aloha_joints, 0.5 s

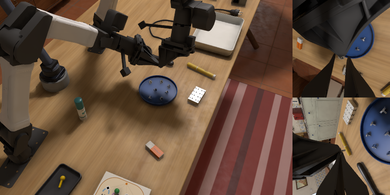R joints 70 25 105 -3 133 -72, 364 105 114, 84 31 -45, -36 -31 -88, 2. L joints 19 23 81 67 67 9, 382 108 117, 1 -42 -91, 22 88 -41, 23. Camera 541 -538 732, -20 61 -77, 95 32 0
[0.339, 0.393, 1.418, 1.169, 1.161, 0.153, 0.31, 1.221, 0.443, 1.836, -0.045, 2.319, -1.253, 0.03]

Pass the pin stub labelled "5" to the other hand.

[0.339, 0.393, 1.418, 1.169, 1.161, 0.155, 0.11, 1.221, 0.443, 1.836, -0.045, 2.318, -1.253, 0.00]
